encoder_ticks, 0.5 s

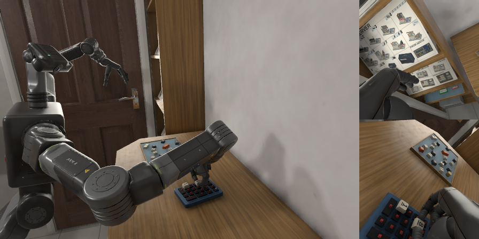R joints 78 70 -56 77 115 -95 -75, 469 -422 31, -1 -2 -100, 9 100 -2, 5, tips 18 33 107, 18 61 109, 6 45 63, -10 43 56, -22 42 51. L joints 5 128 43 109 115 -77 42, 406 273 310, 0 0 -100, -100 0 0, 96, tips 15 12 123, 21 -106 124, 4 -106 125, -13 -107 122, -28 -104 102. Torso joints 190. Base. Camera 118 -959 451, 46 84 -29, 87 -49 -5
2935,2843,1411,2927,3359,972,1195,5,18,33,107,18,61,109,6,45,63,-10,43,56,-22,42,51,2107,3499,2535,3294,3358,1167,2529,96,15,12,123,21,-106,124,4,-106,125,-13,-107,122,-28,-104,102,190,0,0,2048

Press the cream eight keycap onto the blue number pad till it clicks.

2919,2844,1409,2928,3359,985,1184,0,19,44,101,20,51,104,6,45,63,-10,43,56,-22,42,51,2107,3500,2535,3293,3358,1167,2529,96,15,12,123,21,-106,124,4,-106,125,-13,-107,122,-28,-104,102,190,0,0,2048
